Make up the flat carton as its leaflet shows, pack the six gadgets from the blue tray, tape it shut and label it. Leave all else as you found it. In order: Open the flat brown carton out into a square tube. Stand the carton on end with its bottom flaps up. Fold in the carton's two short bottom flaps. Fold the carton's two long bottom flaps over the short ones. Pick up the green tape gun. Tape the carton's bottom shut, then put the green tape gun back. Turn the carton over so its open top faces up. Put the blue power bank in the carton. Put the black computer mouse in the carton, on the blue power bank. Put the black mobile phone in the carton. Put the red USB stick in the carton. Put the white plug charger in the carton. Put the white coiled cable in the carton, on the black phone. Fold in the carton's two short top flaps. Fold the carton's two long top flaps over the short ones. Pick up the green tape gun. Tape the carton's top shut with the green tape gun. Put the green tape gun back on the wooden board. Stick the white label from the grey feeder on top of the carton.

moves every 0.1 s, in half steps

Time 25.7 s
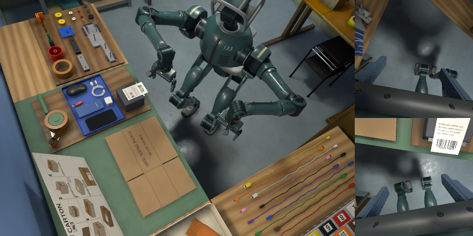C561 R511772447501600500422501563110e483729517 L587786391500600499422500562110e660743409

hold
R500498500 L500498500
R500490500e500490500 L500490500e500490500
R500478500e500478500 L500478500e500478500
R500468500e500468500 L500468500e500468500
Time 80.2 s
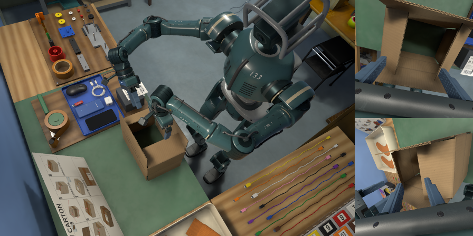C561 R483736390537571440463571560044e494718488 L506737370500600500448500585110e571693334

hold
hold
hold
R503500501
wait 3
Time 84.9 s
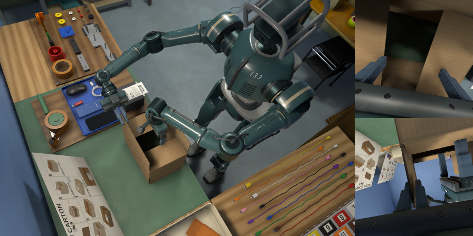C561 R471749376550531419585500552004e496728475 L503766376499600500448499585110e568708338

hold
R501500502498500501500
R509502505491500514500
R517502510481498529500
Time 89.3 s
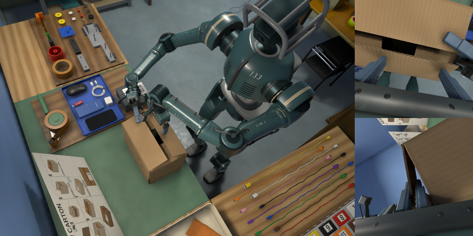C561 R484760384523508403523597513013e514751499 L504755383501600500448500585110e566702340

L480544487
L486544491
R500504506 L491540493
R494500528501498497500 L494526496
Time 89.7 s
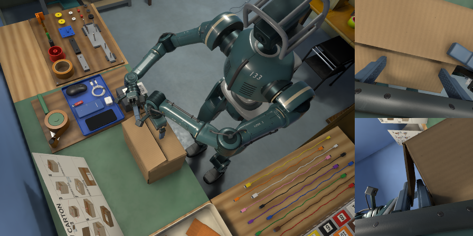C561 R484760384524508403522597514014e514751499 L501763381500600500448500585110e566707342

R485496555502500495500 L497514497
R479492571504500494500
R480492568504500494500
R487494542
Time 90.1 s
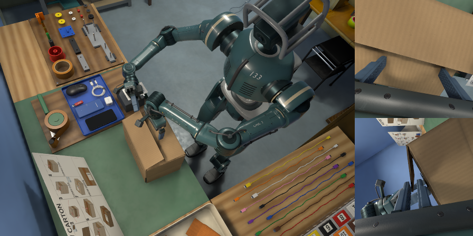C561 R480758398524509403526595516014e515748508 L501764381500600500448500586110e566707342

R493500516501500497500
hold
hold
hold
hold
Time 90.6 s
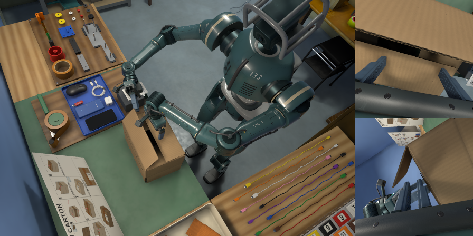C561 R480758398524509403527595516014e515747509 L501764381500600500448500586110e566707342

R500464500500500500536 L509474501
R500430500 L517444506
R500410500e479456517 L521428509
R500406500 L519428510499500498460
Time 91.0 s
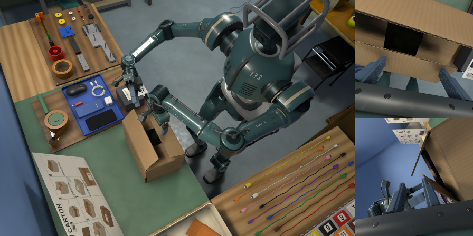C561 R480743398525509404526595516038e513742511 L504752383500600500448500585110e567703340

R498404501 L514428507499500498460e502458499
R500412500 L509432505500500500460e504458499
R500446500 L503456503500500500460
R500482500 L501484502500500500460
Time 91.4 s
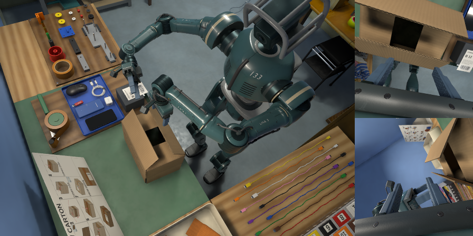C561 R480728398525510404526595516050e509734513 L506741384500600500448500585077e567695340

R500500500500500500500 L500500500500500500460
L499502498500500500460
L500500500500500500460
L500500500500500500460
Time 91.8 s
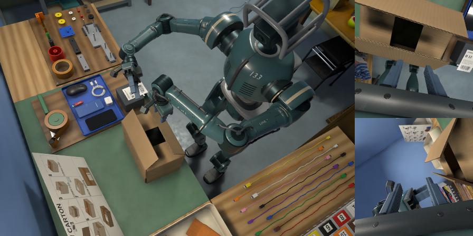C561 R480728399525510404526595516050e509734513 L506741384500600500448500585045e567695340

L500500500500500500460
L500502500500500500464
hold
L500500500
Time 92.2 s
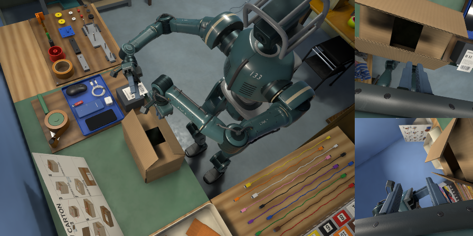C561 R480728399525510404526595516050e509734513 L506741384500600500448500585005e567695340

hold
hold
R498502501501500502500
R491510506504500509500
